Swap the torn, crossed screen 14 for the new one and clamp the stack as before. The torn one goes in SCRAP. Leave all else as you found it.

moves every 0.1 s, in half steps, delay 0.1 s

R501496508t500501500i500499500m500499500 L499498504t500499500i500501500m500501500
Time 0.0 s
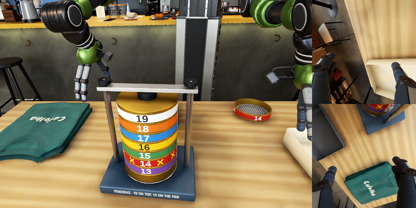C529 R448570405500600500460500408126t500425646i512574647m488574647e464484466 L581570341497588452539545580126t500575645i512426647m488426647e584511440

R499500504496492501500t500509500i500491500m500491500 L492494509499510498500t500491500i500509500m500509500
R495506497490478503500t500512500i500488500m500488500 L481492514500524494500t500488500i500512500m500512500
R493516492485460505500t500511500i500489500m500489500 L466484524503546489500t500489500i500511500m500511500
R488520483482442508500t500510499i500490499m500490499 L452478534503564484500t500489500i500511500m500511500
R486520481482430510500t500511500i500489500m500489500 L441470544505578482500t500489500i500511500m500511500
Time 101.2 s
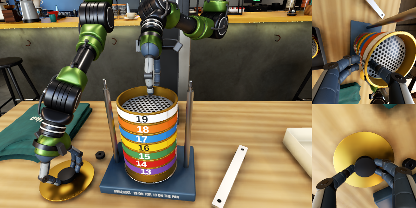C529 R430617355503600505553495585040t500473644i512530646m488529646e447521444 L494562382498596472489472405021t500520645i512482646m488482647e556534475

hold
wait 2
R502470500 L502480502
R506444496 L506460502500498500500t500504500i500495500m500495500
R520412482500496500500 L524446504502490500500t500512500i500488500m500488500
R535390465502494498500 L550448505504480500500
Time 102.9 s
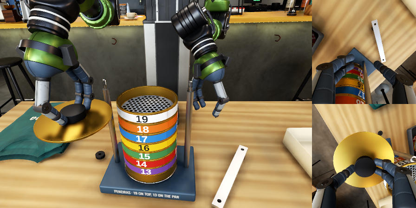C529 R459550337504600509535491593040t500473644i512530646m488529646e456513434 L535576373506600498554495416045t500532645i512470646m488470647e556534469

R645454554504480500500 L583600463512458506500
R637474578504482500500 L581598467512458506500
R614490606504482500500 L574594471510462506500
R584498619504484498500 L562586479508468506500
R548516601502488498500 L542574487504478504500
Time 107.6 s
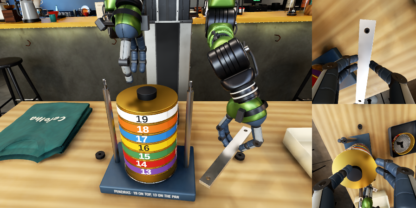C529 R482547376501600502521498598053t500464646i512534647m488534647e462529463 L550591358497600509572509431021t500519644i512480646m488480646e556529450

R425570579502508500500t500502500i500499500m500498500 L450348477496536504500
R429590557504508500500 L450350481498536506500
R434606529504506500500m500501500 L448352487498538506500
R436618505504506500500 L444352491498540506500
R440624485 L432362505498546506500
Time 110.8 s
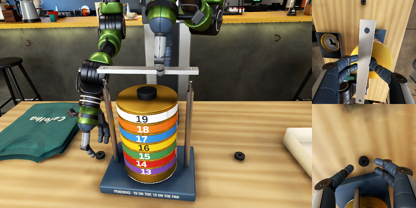C529 R449611379502600504529496596048t500467646i512532647m488532646e452533478 L501542367496599511489510401021t500519644i512480646m488480646e542525445

L500498490
L500498488
L500498488
L500500488
L500502490t500470485i500529486
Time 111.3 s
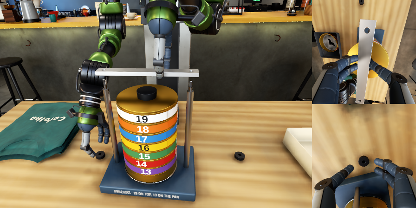C529 R449611379502600504529496596048t500467646i512532647m488532646e452533478 L501542364496599511489510401021t500519644i512480646m488480646e542524443

L500506494
L500508498
L502508500
L502508502
L502510502
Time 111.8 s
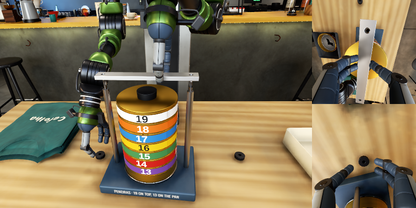C529 R449611379502600504529496596048t500467646i512532647m488532646e452533478 L501544362496599511489510401021t500519644i512481646m488481646e542524443

L500510502
L500510502
L500510502
L502510502
L502508502
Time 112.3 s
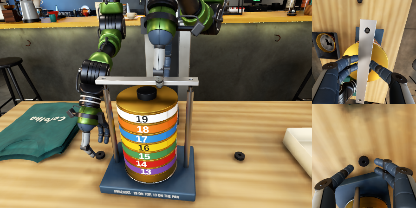C529 R449611379502600504529496596048t500467646i512532647m488532646e452533478 L501547362496599511489510401021t500519644i512481646m488481646e542525443

L502508502
L500508502
L500510502
L500512502t500475489i500523490m500524490
L502512504t500490497i500509497m500510497
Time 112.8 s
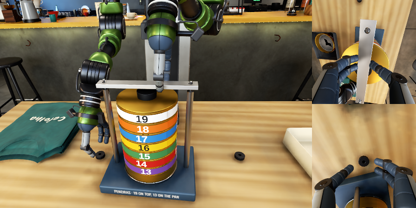C529 R449611379502600504529496596048t500467646i512532647m488532646e452533478 L501549362496599511489510401021t500519644i512481646m488481646e542525444

L502510504t500501500i500499500m500499500
Lt500502500i500498500m500498500
Lt500502500i500497500m500497500
L502500502t500503500i500497500m500496500
Lt500509500i500492500m500491500
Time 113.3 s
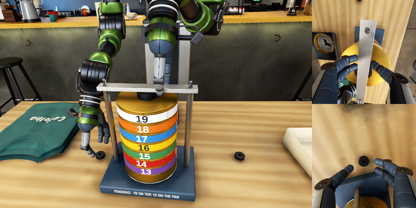C529 R449611379502600504529496596048t500467646i512532647m488532646e452533478 L501551362496599510489510401028t500523645i512478646m488478647e543525445

hold
Lm500495500
L500496502t500502501
L502474502t500501501
L508450500498498500500t500502501i500498501m500498500
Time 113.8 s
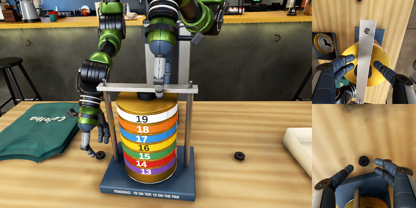C529 R449611379502600504529496596048t500467646i512532647m488532646e452533478 L501551362496599511489510401044t500531645i512470646m488470647e543525445

L546440495496486498500t500502500
L588446491494470498500i500498500
L626476500494456496500
L644508514496446496500
L638556528502444494500
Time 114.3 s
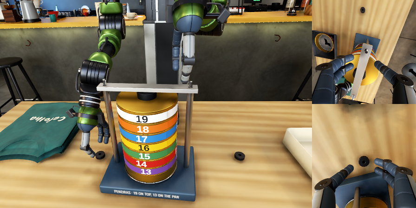C529 R449611379502600504529496596048t500467646i512532647m488532646e452533478 L517542361496600506508507401048t500533646i512468647m488468647e546526444

L623592532504444494500
L603620532504446494500
L590634529502448496500
L582640527502450496500
L580642527500450496500
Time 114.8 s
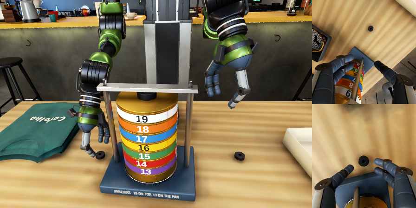C529 R449611379502600504529496596048t500467646i512532647m488532646e452533478 L542565367496600507549508413048t500533646i512468646m488468647e556532458

L580642529498452494500
L578642531496454494500
L574636531496456496500
L566628529496462496500
L546608521496472498500
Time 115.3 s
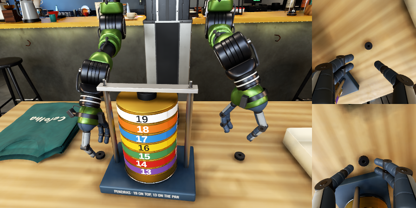C529 R449611379502600504529496596048t500467646i512532647m488532646e452533478 L560597373496600505577506436048t500533646i512468646m488468647e560534467

L526584516
L510550508498494498500
hold
hold
hold
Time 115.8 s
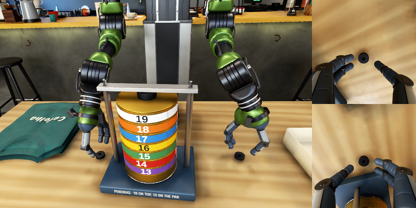C529 R449611379502600504529496596048t500467646i512532647m488532646e452533478 L565611375497600503583504444048t500533646i512468646m488468647e560534467

hold
hold
R500514502498500500500 L498512500
R500528502496500500500t500505500i500496500m500496500 L498526500502500502500t500496500i500504500m500505500
R500536502i500495500m500495500 L498534500t500495500i500505500
R500534502t500505500i500495500 L500534500t500495500m500506500
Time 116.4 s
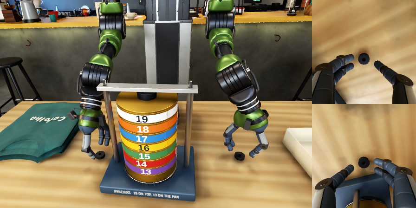C529 R449614379502600502529497596044t500469646i512530647m488530646e452533477 L564614375497600503583505444044t500531646i512470646m488470647e560533466

R500528500t500506500i500495500m500495500 L500528502t500495500i500505500m500506500
R500520502t500506500i500495500m500495500 L500520502t500495500i500505500m500506500
R500512502t500506500i500495500 L500512504t500495500m500506500
Rt500506500i500495500m500495500 Lt500495500i500505500m500506500
Rt500506500i500495500m500496500 L500502502t500495500i500505500m500506500
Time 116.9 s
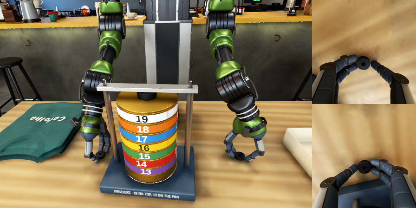C529 R449619379502600502529497596029t500477646i512523647m488523646e452533476 L564619375497600504583505444029t500524646i512477646m488479647e560533464

R500500502t500501500i500495500m500495500 Lt500495500m500506500
Rt500504498i500498499m500498499 Lt500500499i500505500m500501499
Rt500510496i500494498m500494498 Lt500499499i500501500m500502499
Rt500516494i500490497m500490497 Lt500493498i500504499m500507498
Ri500489496m500489496 Lt500487496i500507497m500511496
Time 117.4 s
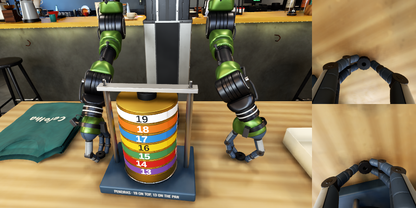C529 R449620379502600502529498596024t500480645i512521647m488522646e452533476 L564619375497600504583505444025t500523645i512481647m488481647e560533464

Ri500488496m500488496 Lt500483494i500511496m500513495
R500494502 L498496502
R500474502 L496474502t500485495m500513496
R498448500500502500500 L492446498500504500500
R492414496500504500500 L478410488500514500500
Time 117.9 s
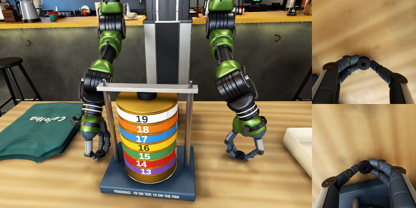C529 R449617379502600502529497596023t500481645i512520646m488521646e452533476 L564617375497600504582505444022t500520645i512481646m488482647e560533464

R488384492500506500500 L460384479500524500500
R484362490500506500500 L444364473498534500500
R484348490502506500500 L436352471498538500500
R492340488502506500500 L434346473500540500500
R502338490 L434344475500542500500
